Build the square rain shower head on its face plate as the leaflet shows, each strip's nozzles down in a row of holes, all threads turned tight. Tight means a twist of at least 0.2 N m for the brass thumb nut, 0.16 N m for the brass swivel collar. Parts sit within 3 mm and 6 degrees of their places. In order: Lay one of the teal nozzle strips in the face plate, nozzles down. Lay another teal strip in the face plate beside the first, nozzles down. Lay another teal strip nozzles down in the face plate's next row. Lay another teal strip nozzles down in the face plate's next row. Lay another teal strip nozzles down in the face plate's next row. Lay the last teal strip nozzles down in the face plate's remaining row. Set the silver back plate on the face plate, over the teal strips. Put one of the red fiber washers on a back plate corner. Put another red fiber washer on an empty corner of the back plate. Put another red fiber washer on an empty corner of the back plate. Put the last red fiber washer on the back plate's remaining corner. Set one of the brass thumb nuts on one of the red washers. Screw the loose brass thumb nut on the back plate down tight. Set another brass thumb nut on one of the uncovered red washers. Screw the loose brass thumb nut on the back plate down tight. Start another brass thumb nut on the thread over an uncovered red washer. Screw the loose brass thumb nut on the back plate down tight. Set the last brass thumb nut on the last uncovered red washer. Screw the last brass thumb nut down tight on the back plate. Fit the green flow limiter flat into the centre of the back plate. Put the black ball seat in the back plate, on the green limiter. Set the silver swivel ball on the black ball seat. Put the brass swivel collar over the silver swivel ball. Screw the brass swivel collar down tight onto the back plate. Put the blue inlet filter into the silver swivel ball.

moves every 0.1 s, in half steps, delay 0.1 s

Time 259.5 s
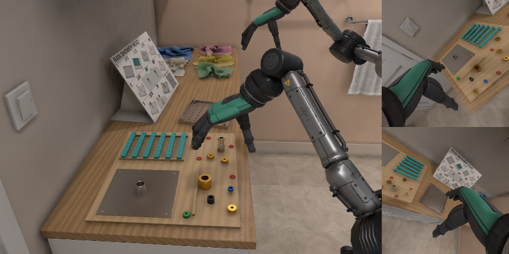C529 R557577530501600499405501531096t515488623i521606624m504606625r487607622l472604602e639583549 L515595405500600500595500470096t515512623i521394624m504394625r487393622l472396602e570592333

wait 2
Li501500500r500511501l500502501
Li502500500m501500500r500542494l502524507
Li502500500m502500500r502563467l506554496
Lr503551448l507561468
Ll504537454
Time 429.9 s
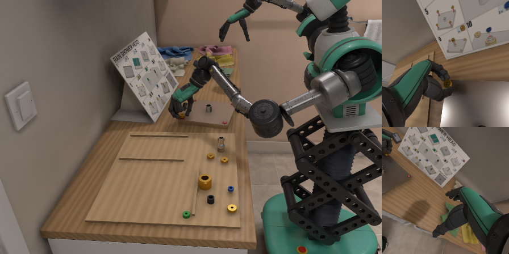C529 R546594628501600500400501510096t515488623i521606624m504606625r487607622l472604602e639576665 L485644539500600501595500532024t516474624i524436625m506433625r490460566l479461559e553616473

L503500495498604499500t499497500i500501500m500504500r499500500l500500501
L501500494500610500500t500489497i499505499m500505498r500500499l500500499
L500500496500612500500t500477491i498513496m499511495r500500497l500499498
L499500497500612500500t501473489i498515495m499513494r500500497l501499497
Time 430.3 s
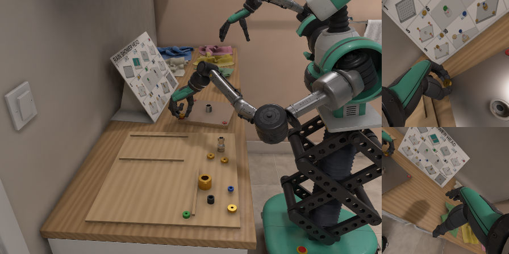C529 R546594627501600500400501510096t515488623i521606624m504606625r487607622l472604602e639576664 L486644538500600499591500459017t517469624i524437625m506436625r490460565l478461559e556615460

L499500497501608498500t500478491i498513495m499511495r500500497
L498500496501606498500t500483494i498510497m500509497l501500499
L495500497502608501500t500495498i499503499m501503499r500500501l500500501
L497498498503596499500t500501500i500499500m501499500
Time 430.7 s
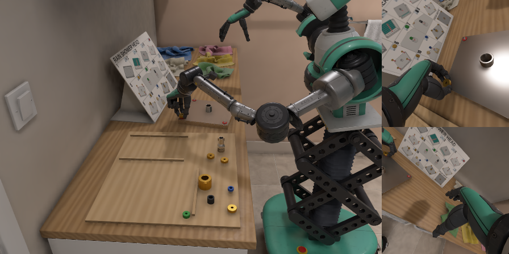C529 R546594628500600500400501510096t515488623i521606624m504606625r487607622l472604602e639576664 L486644538500600499533499406016t517468623i524437625m505436624r490460562l479460556e553611464

L498500499503520499500t499501500i500499500m500498500
L500500500500438500500t499502500i500499500m500498500e517512452
L501498498500400500500i500499500
L504498500503394499500m500500499
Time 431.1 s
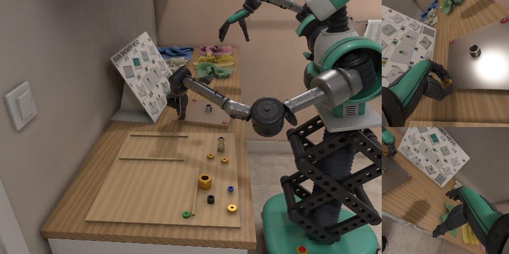C529 R546594628501600500400501510096t515488623i521606624m504606625r487607622l472604602e639576665 L485645538500600499537499407021t517471624i524434625m506434625r490460563l479460557e554611460

L503500502503394499500m500501500
L501500503501392498500
L499500502500390500500i499501499
L499500502500390500500t498501501i499500500m500499501r500500503l500501502
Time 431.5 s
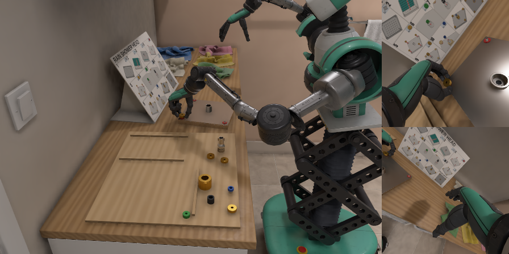C529 R546594628501600500400501510096t515488623i521606624m504606625r487607622l472604602e639576665 L485644538500600500593500462021t517471623i524434625m506434625r490460563l479460557e555614461

L499498502498388499500t498498500i499502500m500501500e480500579
L499498502498394499500t500482495i499510498m500509497r500499500l500501500
L501498503498430499500t503467486i498517494m500517493r500500497l501500497
Lt505466484i498517493m499515493
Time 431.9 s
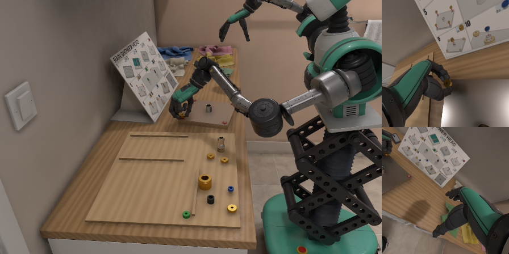C529 R546594628501600500400501510096t515488623i521606624m504606625r487607622l472604602e639576664 L485644538500600501593500538017t514469623i524437625m506437624r490460565l479461558e552614476

Lt506469487i497515494m499514494r500500497
L498498499498500499500t506473490i497513496m499512495r500500497l501499498
Lt505478492i498511497m500510496l500499498
L500498500500504500500t504485495i499507498m501505498r500500497l500500498
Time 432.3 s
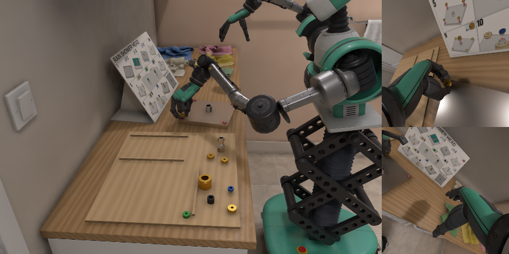C529 R546594627501600500400501510096t515488623i521606624m504606625r487607622l472604602e639576665 L485644538500600500590500543016t514469624i523438625m505438624r490460561l479460555e551614477

L501500498500540500500t503490497i499505498m501503499l500500498
L501500498500584500500t502491498i499504499m501502500r500499497l500499498e512498426
L501500498500606500500t501492498l500499498
L501500498500612500500t501489497i499506499m500503499
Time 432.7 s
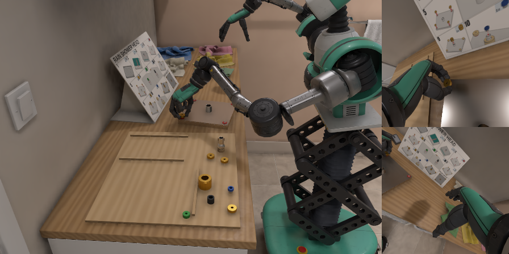C529 R546594627501600500400501510096t515488623i521606624m504606625r487607622l472604602e639576664 L485644538500600500600500503018t516470624i523436625m506437625r491459558l479460552e554614465

L501500498500612500500i499507498r499499499l500499499
L501500498501610498500t500490497
L501500498503608499500
L501500498503608499500t500492498i499506498r500499499
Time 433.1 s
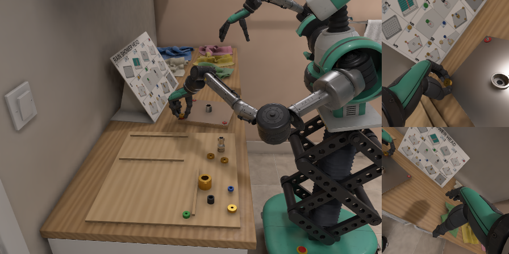C529 R546594628501600500400501510096t515488623i521606624m504606625r487607622l472604602e639576664 L485644538500600498577499436017t516469624i523436625m506437625r490459557l478459551e555612458

L499500497503608499500t500497499i500503499m500502499
L499500497503604499500t500501500i500499500m500499500r500501500
L501500498502538501500r500501501
L503500499500450500500t500502500i500499500m500498500
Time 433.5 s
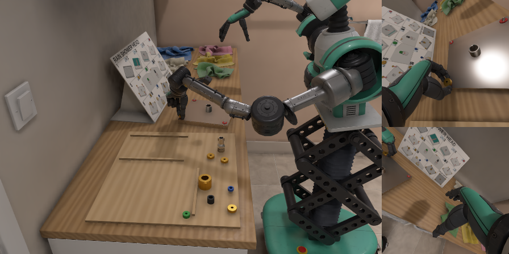C529 R546594628501600500400501510096t515488623i521606624m504606625r487607622l472604602e639576664 L485644538500600500505500400020t516470624i524434625m506436625r490459557l478458551e551609467

L503500499501404498500t500502500i500498500
L503498499503396499500e523526462
L502498501500394500500t500501500
L501498503500390500500
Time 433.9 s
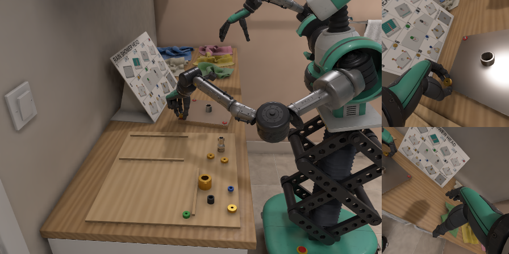C529 R546594627501600500400501510096t515488623i521606624m504606625r487607622l472604602e639576664 L485644537500600500567500426024t516472624i524432626m506434625r490459557l478458551e556614458

L500500504500390500500
L501500503500390500500t499501501i500502500r500501507l501502506
L499498502498390499500i500501499r500501509l501503508
L499498502498392499500t500489497i499506498m500505498r500500506l500502506
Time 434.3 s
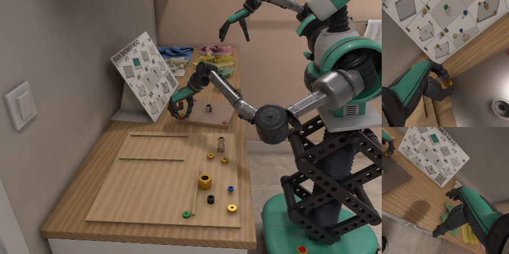C529 R546594628501600500400501510096t515488623i521606624m504606625r487607622l472604602e639576664 L485645538500600501599500488024t516472624i524432625m506434625r490459559l479459552e555616464

L501500503497454501500t502474491i498513496m500512495r500499500l500500501
L501500503497544501500t505462483i498518494m499517492r500500497l501500497e503496464
L499500497498596499500t506466484m499514494r500500497l501499497
L500498496498610499500t505467485i498514495r500500497
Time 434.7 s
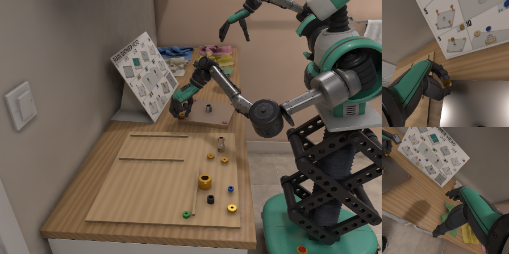C529 R546594628501600499400501510096t515488623i521606624m504606625r487607622l472604602e639576664 L485645538500600500600500507015t514469623i524438624m505438623r490460563l479461556e554616466

L499498497500612500500t503470487i497514496m500512496r500500497l500500498
L498500499500612500500t502474490i497514496m501510496l500500498
L498500499500610500500t501478492i498511497m501509497r500499497l500500498
L498500499503606499500t500483494i499509497m500507497r500500498
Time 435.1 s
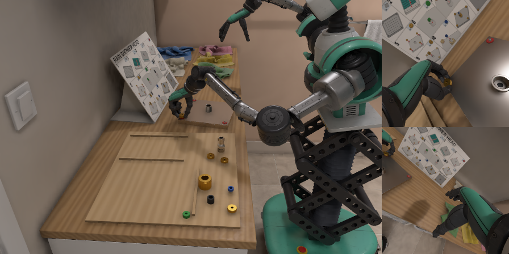C529 R546594628500600500400501510096t515488623i521606624m504606625r487607622l472604602e639576664 L485644538500600499573499431016t516468623i523436625m506438624r490460560l479460554e555613459

L498500499503608499500t500491498i499505499m500504499r500500499
L498500499500610500500t500499500i500501500m499500500r500501501l500500501
L500500500502554501500t500501500i500499500
L501500498503466499500t499501500m500499500r500500501
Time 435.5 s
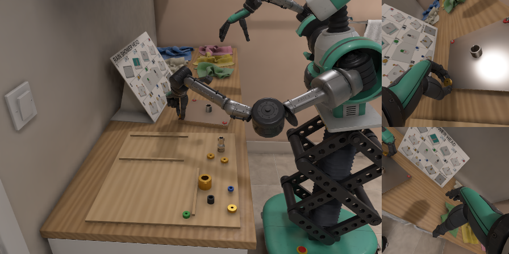C529 R546594628501600500400501510096t515488623i521606624m504606625r487607622l472604602e639576664 L485644538499600499506499400018t517470624i524435625m505437624r490460559l479460553e551610468

L502500497501410498500t499501500i500498500m500498500e523516439
L504498498501396498500t500501500m500498500
L503498502501394498500t500501499
L502500504500392500500i499500499m500499499
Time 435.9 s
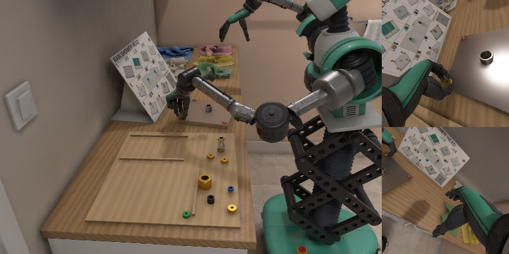C529 R546594627501600500400501510096t515488623i521606624m504606625r487607622l472604602e639576664 L485644537500600499564499423022t516471624i524432625m505434625r490460560l479460554e555612458

L501500503500390500500m500500499
L499500502500390500500m500501500
L499500502500390500500t499499502i501502501m501502502r500500507l500501506
L498498503500390500500t499499501i501502501
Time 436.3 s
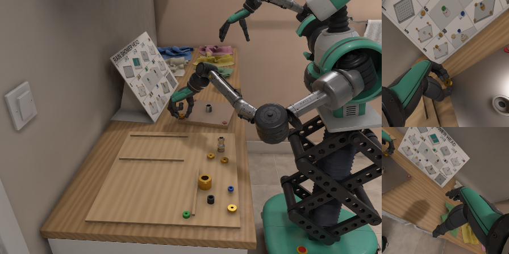C529 R546594627501600500400501510096t515488623i521606624m504606625r487607622l472604602e639576665 L485645538500600500600500494023t515472623i523432624m505435624r490460560l479460554e554615467

L499498502498438499500t500503501i501503501m501502501
L502500501496526500500t501497499i500500499m500501499e501492479
L501502498498588499500t501490498i499503499m500504498r500500498l501499498
L502500497500608500500t502483496i499506498m500507497r500500497
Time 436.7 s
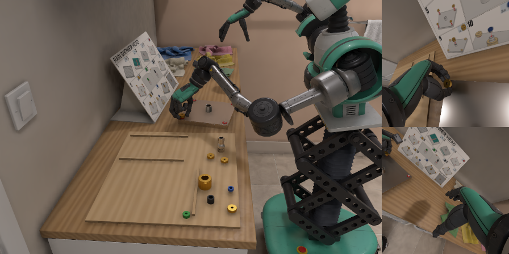C529 R546594628501600499400501510096t515488623i521606624m504606625r487607622l472604602e639576665 L485645538500600500599500511021t515472624i524435625m506437625r490460566l478461560e554614467

L502498497500610500500t502477492i499510497m500511496l501500497
L499498497500612500500t501476491i499511497m499512495r500500497l500500497
L498498499501610498500t500480493r500500497
L498498499503608499500t499483494i498510497m499511495l500500498
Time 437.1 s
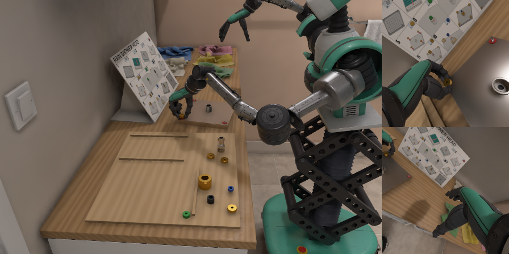C529 R546594628501600500400501510096t515488623i521606624m504606625r487607622l472604602e639576664 L485645538500600499575499434016t517467624i524436625m506437625r491460562l479461556e555612458

L498498499503608499500t499490497i499505499m500506498
L498498499502608501500t500499500i500501500m501500500r500500501l500500501
L500498500502568501500t500501500i500499500m501499500r500500502
L500498500503484499500t500501500i500499500m500499500
